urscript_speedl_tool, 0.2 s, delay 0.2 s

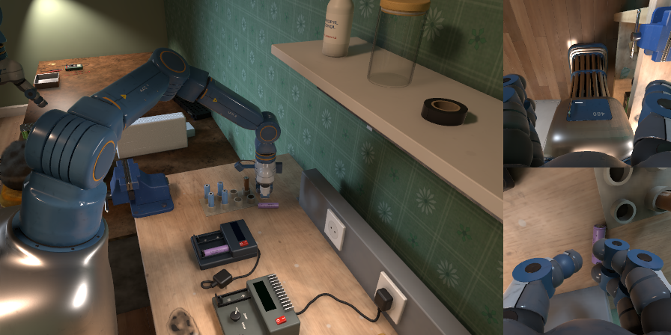R 49 706 973, 0 100 1, 1 -1 100, 8, tips 0 -16 115, 15 15 116, -15 15 117. L -605 406 920, 0 100 0, 94 0 35, 115, tips 0 72 116, 15 -71 117, -15 -71 117. Camera 787, 1 54 84, 100 -1 0

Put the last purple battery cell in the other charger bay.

speedl(in_tool([0.016, -0.031, -0.015, -0.02, -0.03, 0.44]), a=5) # right
rq_move(245) # right
set_thumb([0.000, 0.007, -0.001]) # right
set_index([0.000, -0.008, -0.005]) # right
set_middle([0.000, -0.006, -0.006]) # right
speedl(in_tool([0.000, 0.000, 0.000, 0.00, 0.00, 0.00]), a=5) # left
rq_move(0) # left
set_thumb([0.000, 0.000, 0.000]) # left
set_index([0.000, 0.000, 0.000]) # left
set_middle([0.000, 0.000, 0.000]) # left
